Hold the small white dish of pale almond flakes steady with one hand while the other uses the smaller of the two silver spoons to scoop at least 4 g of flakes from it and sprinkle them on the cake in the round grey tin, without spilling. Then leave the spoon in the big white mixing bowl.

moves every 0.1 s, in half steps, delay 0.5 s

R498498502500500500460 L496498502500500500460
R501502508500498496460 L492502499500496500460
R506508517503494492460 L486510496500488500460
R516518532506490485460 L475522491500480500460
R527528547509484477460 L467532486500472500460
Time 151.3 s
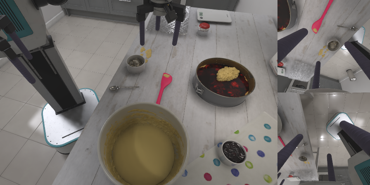C552 R412578330500600500412500453116e319502299 L517584378500600500412500453116e436469405

R535538562511478471463 L460540483500464498460
R545544578514474463500 L452546480500458498478
R550548588515470459500 L444554478500452500500
R552550594517468458500 L440560475498446500500
R553550597517468456500 L438566475498444500500
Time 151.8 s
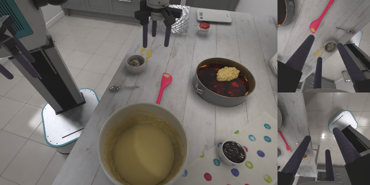C552 R415581335508600503415509448066e319505298 L513588377500600500417500444064e435469402

R552548594517470456500 L436566475500444500500e477528441
R550546594517470456500 L438560475500446500500e478530443
R548544594517470456500 L444556478498450500500e483528454
R541540585517472460500 L452550482498456500500
R534532572514476465500 L459542485498464500500
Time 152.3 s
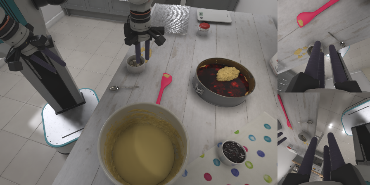C552 R429594357538590522440542432036e323522290 L499604371500600500451500413030e429473390

R526524555511482475500 L467530488498472502500
R516516538508488483500 L473522491500480502500
R508510521503494488500 L485512494500488500500
R501504508 L492504499
hold
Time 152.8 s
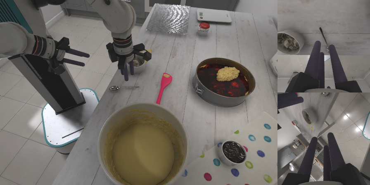C552 R442607381558566547480568429036e332548287 L485620364501600500496500400030e423480377

hold
hold
R498498502
L498496500
R496496504
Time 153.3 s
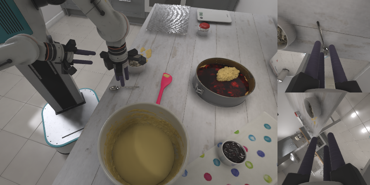C552 R446610388561557554494572431036e335559288 L480625363500600500510500400030e422482373

L496496502
hold
hold
L498500500500498500492
L498510500
L498524502
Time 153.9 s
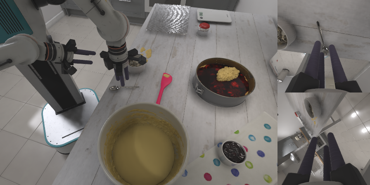C552 R446610388561557554494572431036e335559288 L480624362500600500509500400030e422482373

L500540502
L500546502498498500500
L498538502e530522483
L498526502e518518484
L498514500500500498500e513512489
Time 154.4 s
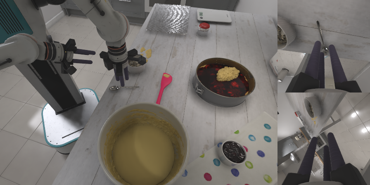C552 R446610388561557554494572431036e335559288 L480625362500600500510500401023e422482373

L496508500e509508495
Le504506496
L498500502
hold
hold
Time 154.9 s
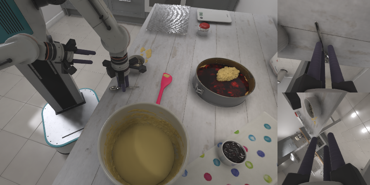C552 R446610388561557554494572431036e335559288 L480636363500600500511500401022e431487370

L498500502500500500490
L498498502500500500490
L498498502500500500490
L498498500500500500496
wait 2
L498498502
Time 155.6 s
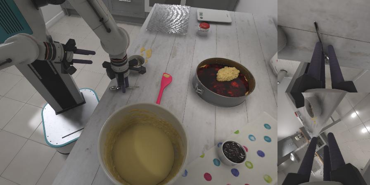C552 R446610388561557554494572431036e335559288 L480637362500600500511500401022e432488370

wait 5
R504500504500500500494 L498486502
R509502507 L498470502
R509502507 L500450502
R511500507 L502436502498504498500
R519502512e519512508 L509436505496516496500e465472526
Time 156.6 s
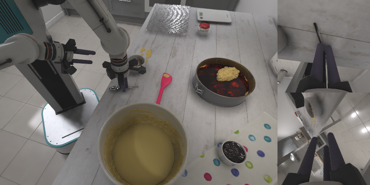C552 R446610388561557554494572431036e335559288 L480637362500600500511500401012e432488370

R526504515 L519446510495528493500e486472533
R530506516 L533462514491542489500e519470546
R530506518 L540476519489554487500e547468564
R532506518 L538482522487558486500e561468579
R534504518 L534482522488560485500e566470594
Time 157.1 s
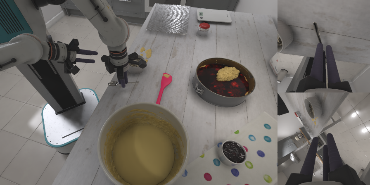C552 R449610389561558554494572431030e338559289 L481627363501600499510499401012e425483373

R536504518 L531480526488562483500e570476609
R536506518 L527480527486562482500e569484621
R530506518 L519484526488554485500e556494607
R521504512 L510490519493540489500e539500579
R515500508 L504492515495530491500e529504560
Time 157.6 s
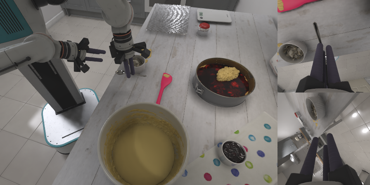C552 R457612393561558555494572431030e347562293 L489618366508599488468491406012e431473390

R513500506 L502492514495528491500e521504547
R515502510 L500494516495526493500e511502525
R515502512 L498496518495524493500e504502504
R513502508 L496498518495524493500e500500496
R513500508 L494498515497524494500e502502496
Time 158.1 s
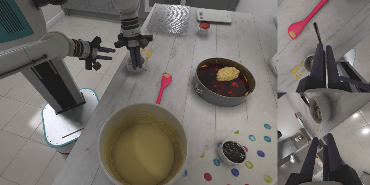C552 R467614398561558554494572431030e355563298 L497614373511595472424490435012e447469420

R513500508 L494498515497522494500e504502498
R515502510 L494500519495524493500e506504501
R519502510 L491504525493530493500e512506503
R521502512 L489508529491536491500e517508506
R525504513 L489514529493532491500e525512507
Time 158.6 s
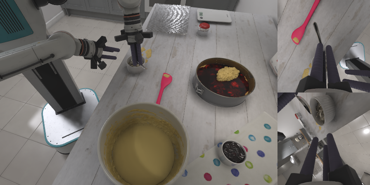C552 R472615400561558555494572431030e359564301 L497613377509593464410492457012e449469427

R526506515 L489522525497524494500e532516506
R523504513 L492526517498514496500e534518498
R515500510 L495528509e534520488
R511500505 L495524506e528518483
R509500505 L498516504e520514484
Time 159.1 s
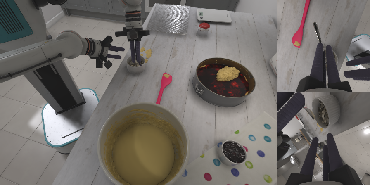C552 R477616402561558554494572431030e364565305 L496615383505590457402497483012e450470429

R506498505 L498506502e513508489
Le507504493
hold
hold
R500508504
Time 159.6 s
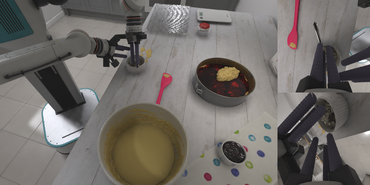C552 R484618405561558554494572431030e369566310 L494622387502589455400500495012e458474429

R505520509 L498498502
R508534515500498498500
R512540515
R511538513
R507526509
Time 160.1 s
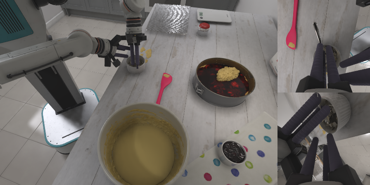C552 R485618406561557554494572431030e369566311 L494623387503589455400500494012e459474428

R503516506
R500508504
R498502502
hold
R498498502
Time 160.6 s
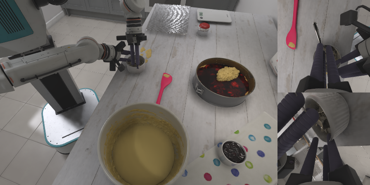C552 R488628409561557555495572431030e372572315 L495623387503589455400500494012e459474428

hold
hold
R498498500500500500479 L496498500500500500522
hold
R498498500 L498492502e496500481
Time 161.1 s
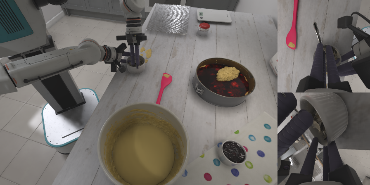C552 R489630409561557555495572431030e373573316 L494623387503589455400500494012e459474428

R498498500 L498486500504500500500e484494460
R498498498 L499484492514500500500e465490421
L498484482524500501500
R498500498502500500496 L497488475532500502500e437504368
R498502498 L499492476536500502500e436516372
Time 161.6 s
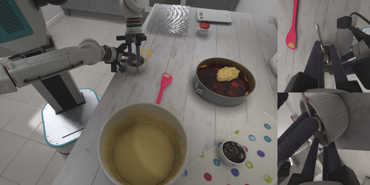C552 R489630409561557555495572431016e373574316 L494623387503589455400500494034e459474428

R498504500 L501492476538500502500e435526378
L499492476538500502500e436536388
L499492478534500502500e444540407
L498492482528500501500e460536431
L499494488520500502500
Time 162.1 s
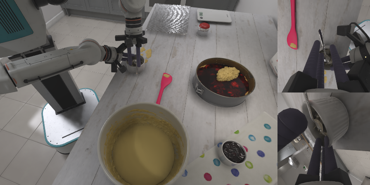C552 R489629409561557555495572431012e373573316 L494620383502596474400500494034e446472405

hold
hold
hold
hold
hold
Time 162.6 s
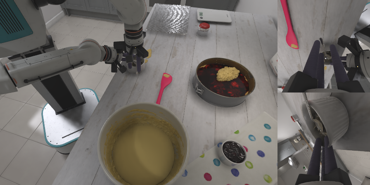C552 R489630409561557555495572431012e373573317 L495618377500600505400500495034e430480378

hold
hold
hold
hold
hold
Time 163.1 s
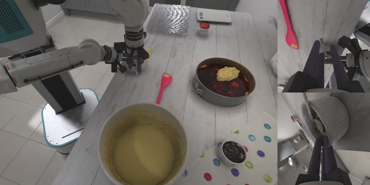C552 R489630409561557555495572431012e373573317 L495618377499600507400500495034e428482375

hold
hold
hold
hold
hold
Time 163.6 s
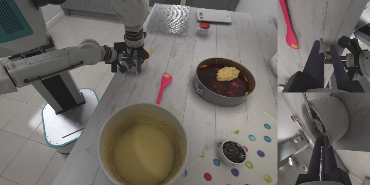C552 R489630409561557555495572431012e373573317 L495618377499600507400500495034e428482375

hold
hold
hold
hold
hold
hold
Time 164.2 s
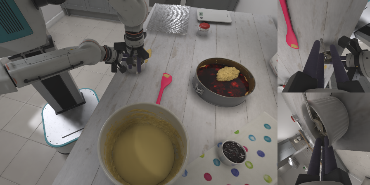C552 R489630409561557555495572431012e373573317 L495618377499600507400500495034e428482375

hold
hold
hold
hold
hold
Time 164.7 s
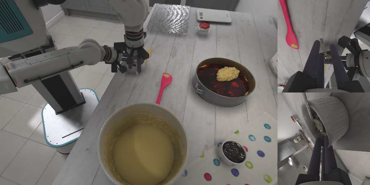C552 R489630409561557555495572431012e373573317 L495618377499600507400500495034e428482375

hold
hold
hold
hold
hold
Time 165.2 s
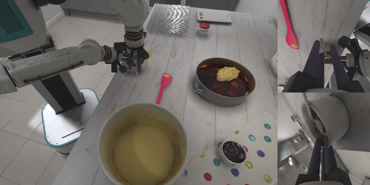C552 R489630409561557555495572431012e373573317 L495618377499600507400500495034e428482375

hold
hold
hold
hold
hold
hold
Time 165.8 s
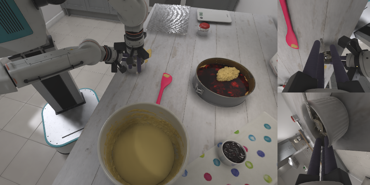C552 R489630409561557555495572431012e373573317 L495618377499600507400500495034e428482375

hold
hold
hold
hold
hold
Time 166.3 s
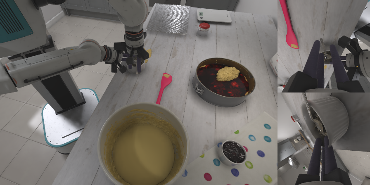C552 R489630409561557555495572431012e373573317 L495618377499600507400500495034e428482375

hold
hold
hold
hold
hold
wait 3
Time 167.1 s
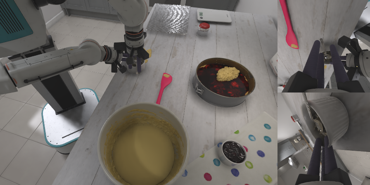C552 R489630409561557555495572431012e373573317 L495618377499600507400500495034e428482375

hold
hold
hold
hold
hold
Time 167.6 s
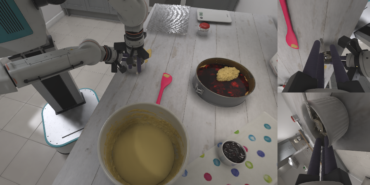C552 R489630409561557555495572431012e373573317 L495618377499600507400500495034e428482375

hold
hold
hold
hold
hold
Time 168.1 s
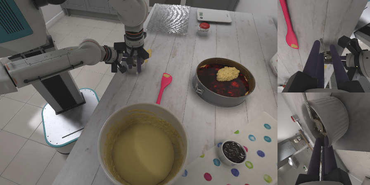C552 R489630409561557555495572431012e373573317 L495618377499600507400500495034e428482375

hold
hold
hold
hold
hold
hold
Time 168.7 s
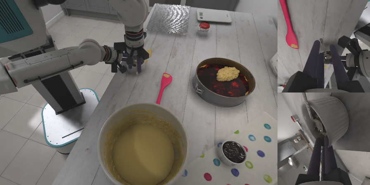C552 R489630409561557555495572431012e373573317 L495618377499600507400500495034e428482375

hold
hold
hold
hold
hold
hold
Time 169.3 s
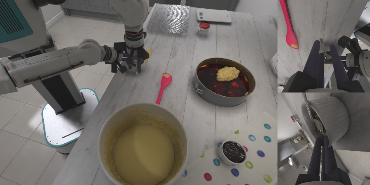C552 R489630409561557555495572431012e373573317 L495618377499600507400500495034e428482375

hold
hold
hold
hold
hold
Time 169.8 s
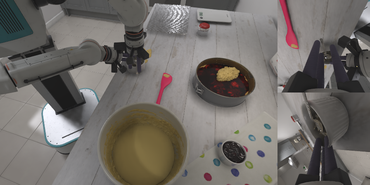C552 R489630409561557555495572431012e373573317 L495618377499600507400500495034e428482375

hold
hold
hold
hold
hold
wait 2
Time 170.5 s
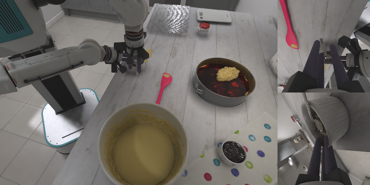C552 R489630409561557555495572431012e373573317 L495618377499600507400500495034e428482375

hold
hold
hold
hold
hold
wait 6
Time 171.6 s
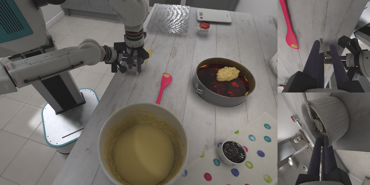C552 R489630409561557555495572431012e373573317 L495618377499600507400500495034e428482375

hold
hold
hold
hold
hold
